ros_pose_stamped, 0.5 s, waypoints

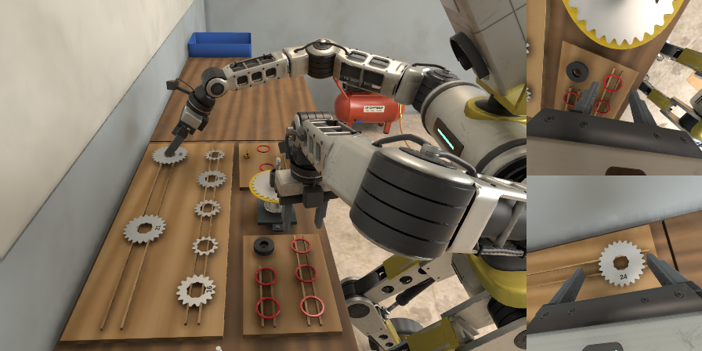R 706 -276 69, 60 7 -80, 10 -100 -2, 110. L 363 53 77, 0 -2 -100, -97 -24 0, 55. Base. Camera 428 584 554, 2 -82 -57, -100 -4 1
right_pose: {position: {x: 0.7058, y: -0.2761, z: 0.0695}, orientation: {x: -0.948, y: -0.042, z: -0.315, w: 0.025}}
right_gripper: {position: 0.1096}
left_pose: {position: {x: 0.3633, y: 0.0531, z: 0.0774}, orientation: {x: 0.787, y: -0.617, z: 0.007, w: 0.007}}
left_gripper: {position: 0.0548}
base: {forward: 0.0000, left: 0.0000, turn_left: 0.000}

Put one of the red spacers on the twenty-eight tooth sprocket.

right_pose: {position: {x: 0.7054, y: -0.2766, z: 0.0691}, orientation: {x: -0.948, y: -0.042, z: -0.315, w: 0.025}}
left_pose: {position: {x: 0.3626, y: 0.0594, z: 0.0294}, orientation: {x: 0.792, y: -0.611, z: 0.002, w: -0.001}}
